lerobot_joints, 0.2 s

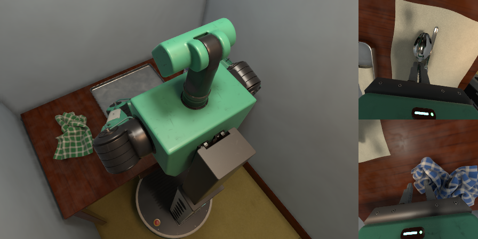R joints 11 41 -11 94 42 -96 -79, 515 -458 892, 0 0 -100, 100 -1 0, 31. L joints 44 -12 -92 76 45 -87 0, 356 -228 849, 0 -1 -100, -100 -1 0, 6. Torso joints 809. Base. Camera -197 282 1996, 36 -34 -87, -57 -82 9
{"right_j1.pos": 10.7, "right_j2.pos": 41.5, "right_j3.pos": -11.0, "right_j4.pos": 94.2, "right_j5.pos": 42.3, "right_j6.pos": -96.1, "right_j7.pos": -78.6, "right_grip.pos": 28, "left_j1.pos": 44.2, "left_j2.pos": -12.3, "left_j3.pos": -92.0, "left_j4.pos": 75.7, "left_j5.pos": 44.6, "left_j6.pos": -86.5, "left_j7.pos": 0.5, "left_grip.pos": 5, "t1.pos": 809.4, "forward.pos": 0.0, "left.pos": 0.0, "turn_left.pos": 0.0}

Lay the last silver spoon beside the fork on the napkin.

{"right_j1.pos": 10.8, "right_j2.pos": 41.4, "right_j3.pos": -11.1, "right_j4.pos": 94.2, "right_j5.pos": 42.3, "right_j6.pos": -96.2, "right_j7.pos": -78.5, "right_grip.pos": 28, "left_j1.pos": 43.4, "left_j2.pos": -14.1, "left_j3.pos": -93.0, "left_j4.pos": 72.6, "left_j5.pos": 43.9, "left_j6.pos": -84.8, "left_j7.pos": -1.1, "left_grip.pos": 0, "t1.pos": 809.4, "forward.pos": 0.0, "left.pos": 0.0, "turn_left.pos": 0.0}
